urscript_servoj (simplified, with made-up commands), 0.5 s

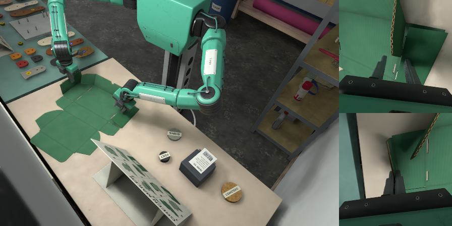R joints 89 61 -114 110 81 -68 47, 509 -344 56, -1 -1 -100, -6 100 0, 2. L joints 78 29 -105 108 76 -50 85, 491 -4 45, 2 -41 -91, -6 91 -41, 40. Torso joints 665. Base. Camera 1066 580 987, -58 -29 -76, -55 83 11
right: servoj([1.5558, 1.0711, -1.9891, 1.9226, 1.4062, -1.1783, 0.8236])
right: rq_move(251)
left: servoj([1.3613, 0.5124, -1.8329, 1.8845, 1.3195, -0.8714, 1.4803])
left: rq_move(163)
set_torso([0.665])
set_base([0.000, 0.000, 0.0000])

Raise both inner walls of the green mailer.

right: servoj([1.5521, 1.0676, -1.9899, 1.9201, 1.4054, -1.1745, 0.8250])
right: rq_move(254)
left: servoj([1.4435, 0.4743, -1.8609, 1.8953, 1.3589, -1.0614, 1.5285])
left: rq_move(177)
set_base([0.000, 0.000, -0.0007])
